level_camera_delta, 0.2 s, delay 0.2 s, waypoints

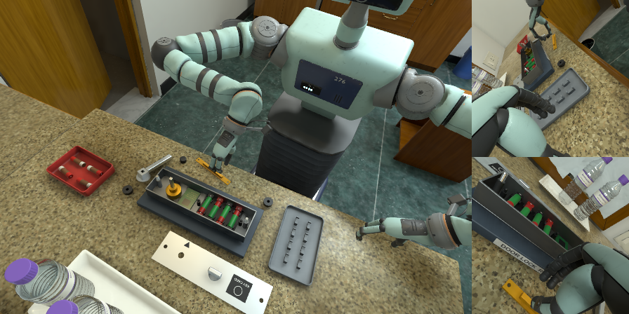R 8 587 424, 0 100 0, -64 0 -76, 19, tips 13 24 104, 20 55 105, 6 55 105. L 368 535 200, 0 100 0, 97 0 -25, 64, tips 13 -2 105, 20 -77 106, 6 -81 105. Base. Camera 646, 6 79 61, 100 -8 0

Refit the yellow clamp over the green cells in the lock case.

R472499520499500501499t500500500i500500500m500500500 L500500500500501500475t500491500i500513499m500518500 B500500500
